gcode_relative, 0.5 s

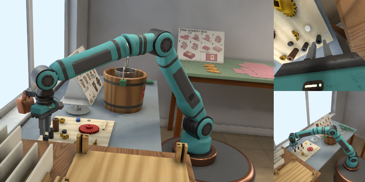R 696 618 77, 0 0 -100, 18 98 0, 23. Base. Camera 168 1664 645, 15 -94 -31, -98 -18 8

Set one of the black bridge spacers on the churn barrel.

G91 G1 X0.2 Y-1.4 Z-8.0 A0.0 B0.0 C0.0 S35.7
